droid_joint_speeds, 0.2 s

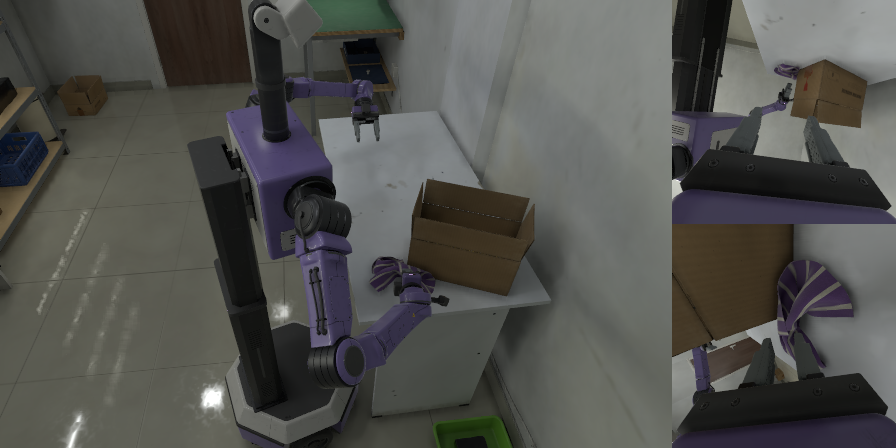R joints 144 123 -6 121 95 37 2, 353 -184 80, 37 78 -50, -22 -45 -86, 30. L joints 64 67 104 69 104 122 29, 468 342 241, -27 -87 -42, 95 -30 0, 60. Torso joints 800. Base. Camera -167 -905 1102, 28 68 -68, 92 -38 -1

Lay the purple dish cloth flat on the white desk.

[0.05, 0.02, -0.08, 0.00, -0.05, -0.03, 0.05, 0.69, 0.00, 0.00, 0.00, 0.00, 0.00, 0.00, 0.00, 0.36, 0.000, 0.000, 0.000, 0.00]
